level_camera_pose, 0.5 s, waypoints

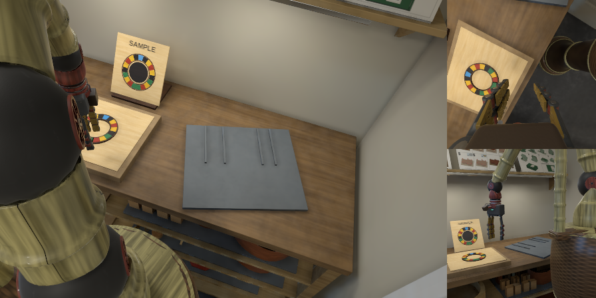R -315 699 601, 0 100 1, 21 1 -98, 60. Base. Camera 1768, 9 76 64, 99 -11 0
R421675400500600501521501402060 B500500500

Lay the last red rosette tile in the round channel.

R422674399500600500521500402060
